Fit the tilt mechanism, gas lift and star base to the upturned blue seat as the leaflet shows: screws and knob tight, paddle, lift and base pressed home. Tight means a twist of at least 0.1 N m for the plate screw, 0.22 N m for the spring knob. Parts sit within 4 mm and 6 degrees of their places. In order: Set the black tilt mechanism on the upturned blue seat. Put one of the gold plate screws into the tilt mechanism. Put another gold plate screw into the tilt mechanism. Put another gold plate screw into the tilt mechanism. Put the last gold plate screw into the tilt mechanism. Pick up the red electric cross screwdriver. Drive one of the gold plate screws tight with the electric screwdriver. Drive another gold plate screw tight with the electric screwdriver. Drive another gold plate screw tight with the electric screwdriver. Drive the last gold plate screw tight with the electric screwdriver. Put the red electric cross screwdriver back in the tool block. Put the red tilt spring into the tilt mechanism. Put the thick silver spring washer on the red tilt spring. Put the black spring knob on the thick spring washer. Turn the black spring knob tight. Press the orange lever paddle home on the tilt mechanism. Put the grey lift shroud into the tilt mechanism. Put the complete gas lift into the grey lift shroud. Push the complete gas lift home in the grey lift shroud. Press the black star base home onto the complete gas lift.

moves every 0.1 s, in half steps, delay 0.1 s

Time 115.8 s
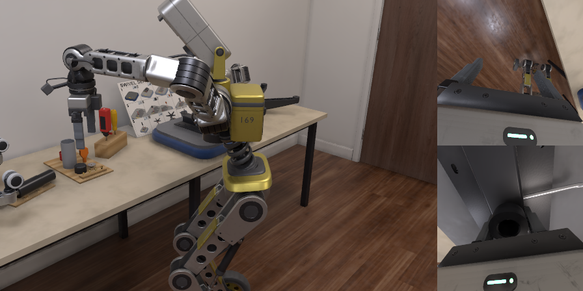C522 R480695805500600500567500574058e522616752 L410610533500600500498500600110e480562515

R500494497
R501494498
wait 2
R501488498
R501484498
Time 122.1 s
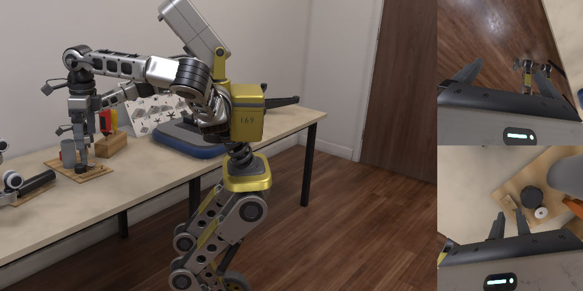C522 R360697684500600500455500589024e423620710 L410610532500600500498500600110e480562515

R496542489
R497546495
R500540497
R500526500
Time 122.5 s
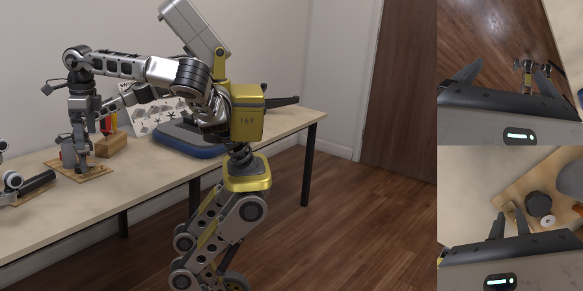C522 R359707682501600500455500589024e422626705 L410610532500600500498500600110e480562515

R500516500
R498510499
hold
hold
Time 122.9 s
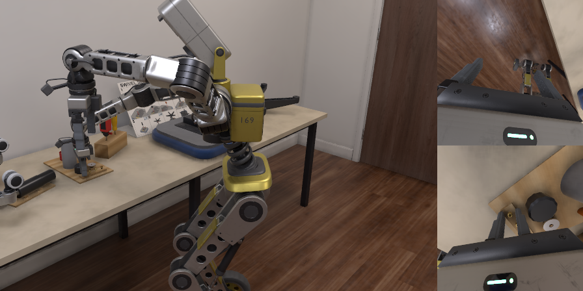C522 R359709682501600500455500589024e422627703 L410610532500600500498500600110e480562515

R500500500500500500477
hold
hold
hold
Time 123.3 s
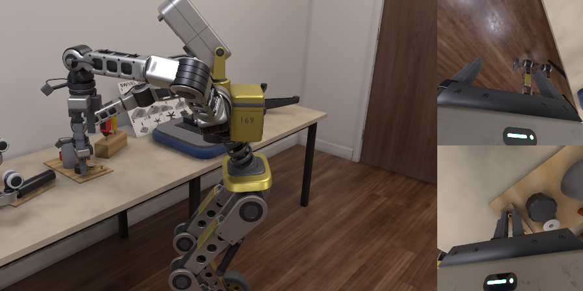C522 R359709682501600500455500589009e422627703 L410610532500600500498500600110e480562515

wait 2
R502486501
R505472504500502500500
R522462517500510500500
R543462532500518500500
